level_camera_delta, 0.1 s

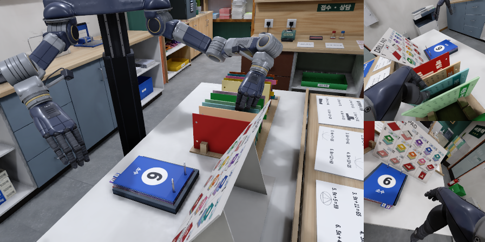R -313 374 547, 0 100 0, 77 0 -64, 96, tips 15 -12 123, 21 106 124, 4 106 125, -13 107 122, -28 104 102. L 175 412 814, -25 96 11, 42 0 91, 0, tips 15 -38 125, 17 -54 126, 6 -43 74, -10 -40 66, -21 -39 60. Base. Camera 562, -3 48 87, 100 6 0

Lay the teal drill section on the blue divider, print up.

Rt500500500 L499495500t501493497i501509497m500500499r500500500l500500500 B500500500
